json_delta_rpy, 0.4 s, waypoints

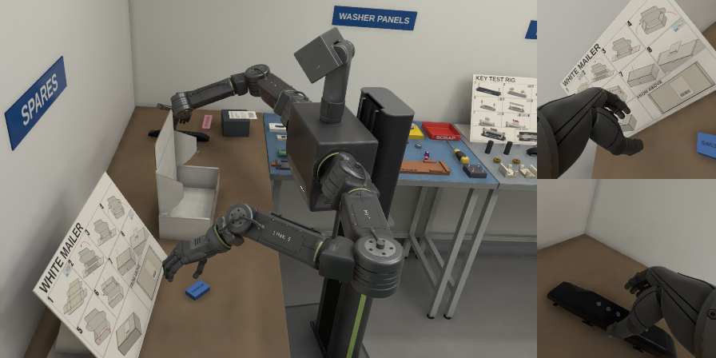R 424 -663 857, 18 -24 -95, -32 -93 17, 63, tips 12 2 105, 17 78 105, 3 78 105, -11 77 102, -23 78 91. L 474 295 938, 21 -2 -98, -98 7 -21, 45, tips 13 -11 104, 18 -68 105, 3 -68 106, -11 -68 102, -23 -71 91. Base. Camera 540 1155 1709, -24 -83 -51, -97 23 8

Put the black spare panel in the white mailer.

{"right": {"position": {"x": -9.2, "y": 4.1, "z": -36.0}, "rotation": {"roll": 0.4, "pitch": 0.8, "yaw": 1.0}, "grip": 0.79, "thumb": {"thumb_x": 0.1, "thumb_y": 0.1, "thumb_z": 0.0}, "index": {"index_x": 0.0, "index_y": 0.2, "index_z": -0.3}, "middle": {"middle_x": 0.8, "middle_y": 0.1, "middle_z": 0.0}, "ring": {"ring_x": 0.0, "ring_y": 0.2, "ring_z": 0.0}, "little": {"little_x": 0.0, "little_y": 0.0, "little_z": 0.1}}, "left": {"position": {"x": 0.3, "y": -0.1, "z": -0.3}, "thumb": {"thumb_x": 0.1, "thumb_y": -0.3, "thumb_z": 0.5}, "middle": {"middle_x": 0.0, "middle_y": 0.2, "middle_z": 0.0}, "ring": {"ring_x": 0.1, "ring_y": 0.1, "ring_z": -0.1}, "little": {"little_x": 0.0, "little_y": -0.1, "little_z": 0.0}}, "base": {"forward": -0.2, "left": 0.0, "turn_left": 0.0}}
